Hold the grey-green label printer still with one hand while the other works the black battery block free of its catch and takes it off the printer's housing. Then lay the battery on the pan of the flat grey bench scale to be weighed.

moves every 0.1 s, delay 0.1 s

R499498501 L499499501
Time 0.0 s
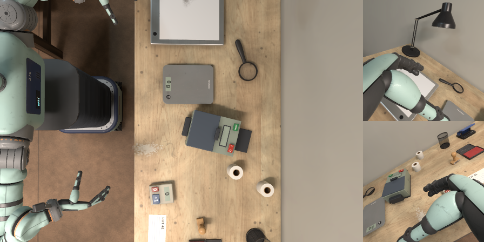C588 R437695201541544580578529444081t513490603i518589604m503590605e355716143 L464681331568547444442488419081t513510603i518411604m503411605e398684402

Lt500501500i500498500
Lt500507497i500492496m500495498
R498499500 Lt500513493i500486493m500489494
Lt499517489i500482488m500483489
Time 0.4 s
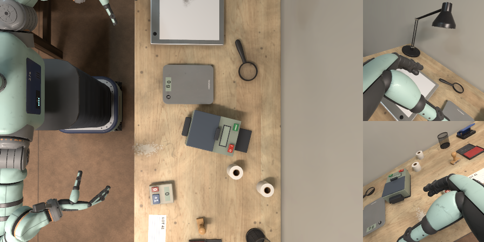C588 R437695201541544580578529444081t513490603i518589604m503590605e355716143 L464681331568547444442488419081t513516601i518406602m503406603e398684402

L498498500t499514489i500485489m500487490
Lt499509492i500490492m500491493
Li500493493m500494494
Lt501502498i500495495m500496497
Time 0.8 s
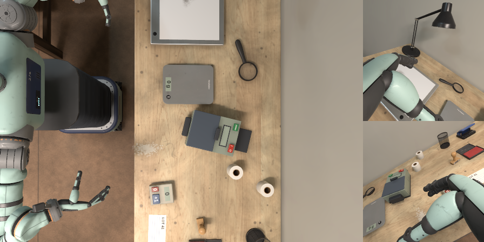C588 R437695201541544580578529444081t513490603i518589604m503590605e355716143 L464681331568547444442488419081t512530590i518392594m503392593e398684402

Li500496496
Re504503500 Li500497495
Re511509500
Re515513500 Li500497496
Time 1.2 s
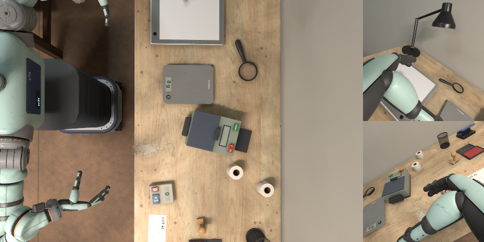C588 R437695201541544580578529444081t513490603i518589604m503590605e357718143 L464681331568547444442488419081t513531589i517390591m503390591e398684402

Re518514501 Li500500499
R503500502t500505501i500495501m500495500e516509501 L502501497502502500500t500496504i500510507m500505504
R511502504499499500500t500510501i500490501m500489500e513501500 L507507489506506501500t500490508i500515511m500511508
R521505507498499500500t500511501i500488501m500488500e513494499 L513513481510510501500t500489508i500513509m500512509
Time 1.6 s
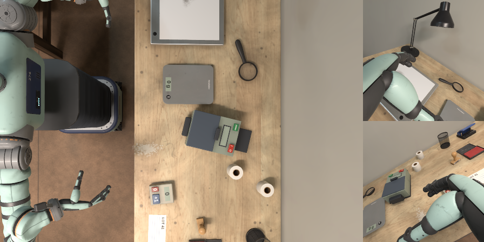C588 R439696201540545580578529444077t513494604i518583605m503585605e364722143 L465683329565550443439491421081t513527593i517396595m503394595e400685401

R529508509497499500500t500512500i500488500m500488500 L519518473515514502500t500491506i500505504m500510507
R535510511497499500500t500511500i500489500m500488500 L523522466519518502500i500504502m500505503
R541511512497499499500t500511500i500489500m500488500 L525525460521521501500t500497502i500503502m500503502
R543511513497498499500t500512500i500489500m500488500e523472502 L525527457522523500500t500499501
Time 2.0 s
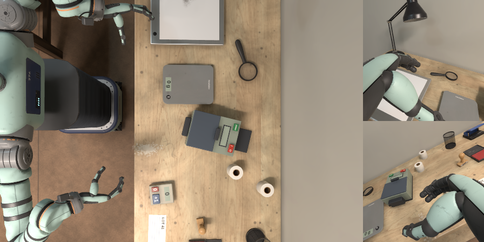C588 R455701206538548579579527445049t513508605i518569606m503569605e371713143 L475694314549567445420508440081t513518599i517404600m503403601e414687393

R542511514497498499500t500510499i500495499m500498499e522465505 L524527457523524498500t500493502i500511504m500507502
R541511513497499499500t500501500i500498500m500498500e524467507 L523525458522524497500t500503498i501500500m500501500
R537509510497499499500t500502500i500498500m500498500e536495508 L520523460521524497500t500499500i501500500
R536508510497499499500t501512498i500490498m500494499e546521510 L518524460521524496500t500502499i500495498
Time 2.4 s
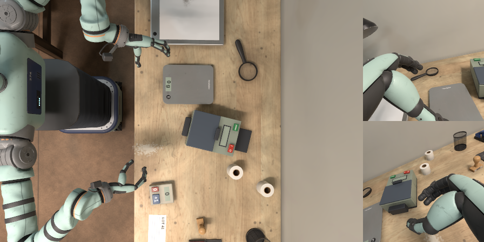C588 R474706211536552577581524446037t513515604i518563605m503564605e383703146 L485706296532584456406525478081t513517599i518407602m503406602e427691380

R539510513496498499500t500501500i500498500m500499500 L518524458521525494500m500498500
R543511515496498499500t500507499i500496500m500497500 L519526456522528492500
R544511517496498500500t499495501i500504501m500500501 L517526457523529491500
R544511517495498500500 L515525459523529489500
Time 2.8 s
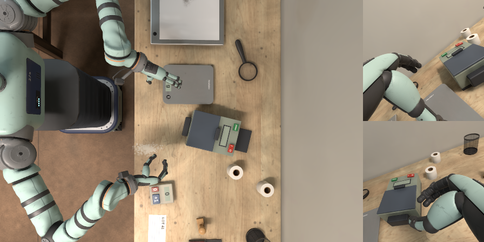C588 R493712217533557575583521448026t513521604i518558605m503561605e405713154 L494719277527593476410534528081t513517600i518405601m503404602e436693365

R543511517495498499500m500501500 L513524461522530488500
R543511517495497499500t500498500 L510523463521530487500
R544511517495497499500 L508522466519530485500e506494469
R544512517495498499500 L507521470518530484500e503483467
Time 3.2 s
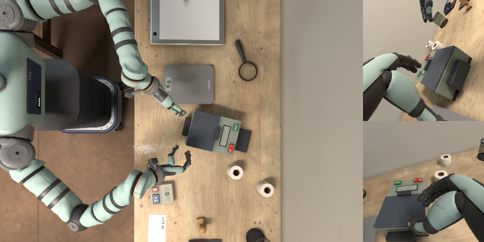C588 R513718223530562572585517450032t512517604i518561605m503562605e421718168 L499730260538592492441531574081t513517600i518405601m503404602e440693350

R543513517495497499500 L506519474518529483500e500480466
R542513517494497499500 L504518476517529482500e495473462
R542515516493497499500 L502518480516530480500
R541517516493496499500 L502515486514529479500
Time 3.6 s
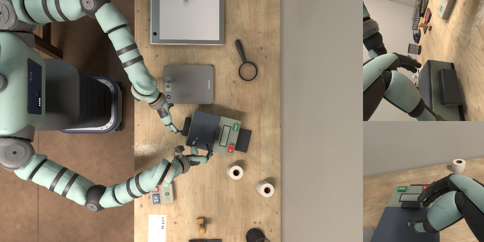C588 R532724230526569568588513454032t512517604i518561605m503562605e434718186 L503740249560580493488517598081t513517600i518405601m503404602e438681333

R534519514492495499500 L501511492511524482500
R525519512492496499500 L499510496509520485500
R514517509494497499500 L497510498506514489500
R506514505496498500500 L497509499504507494500
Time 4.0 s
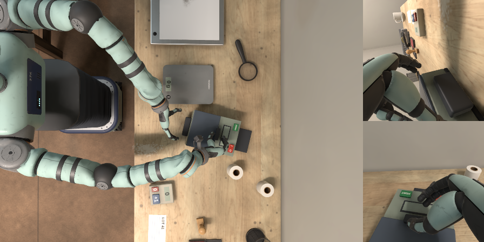C588 R544733234521575562591508460032t512517604i518561605m503562605e441714203 L505744245573566483521502598081t513517600i518405601m503404602e436679324

R501507502 L497505500502503497500
L497501500
hold
hold
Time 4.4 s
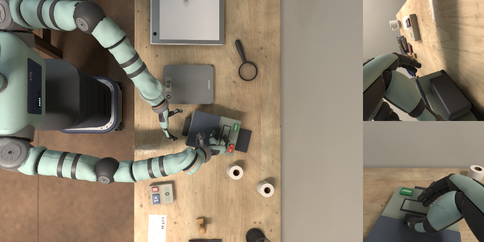C588 R545735235520576561591508460032t512517604i518561605m503562605e441713206 L505746245575564482524499597081t513517600i518405601m503404602e437681325

hold
hold
R496498502 L497498502
R495497502 L496498502
R495497501 L496498502
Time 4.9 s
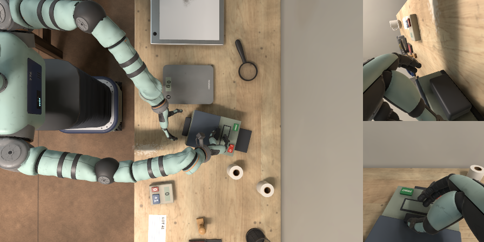C588 R545735235521576561591508460032t512517604i518561605m503562605e441714205 L504746245574564482524500597081t513517600i518405601m503404602e437681325

hold
R496498501
hold
hold
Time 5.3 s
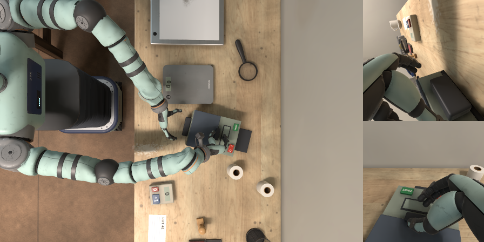C588 R544735235521576561591508460032t512517604i518561605m503562605e441714204 L504746245575564482524500597081t513517600i518405601m503404602e437681326

R498501501 L502503500
R498506501 L507508499
R498510500 L510513498e503517487
R498512500 L512514497499500500500e504522488
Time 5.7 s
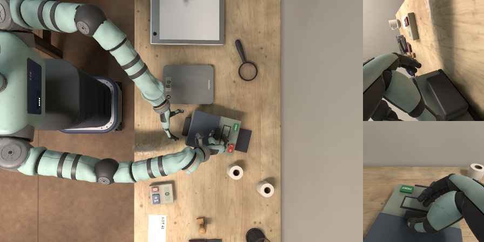C588 R544738235521576561591508460032t512517604i518561605m503562605e441716205 L507750245574564482524500597081t513517600i518405601m503404602e438684322

R498511501500500499500 L511513498e503520486
R497508501t500501500i500499500m500499500 L508510499500500500500m500502501e501516487
R496505501t500503500 L504506499t500496503i500504503m500505503e501514493
R497504501t501512498i500493499m499497500 L503503500
